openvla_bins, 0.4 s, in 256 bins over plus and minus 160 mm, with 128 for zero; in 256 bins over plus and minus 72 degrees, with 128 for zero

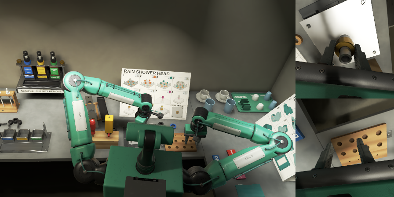R 236 235 1519, -9 72 69, -99 -10 -3, 50. L -33 170 1585, -10 73 68, -45 58 -68, 39. Base. Camera 1306, 9 -72 -69

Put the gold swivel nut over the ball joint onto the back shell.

128 128 128 128 128 128 116 128 130 129 128 128 128 1 128 128 128
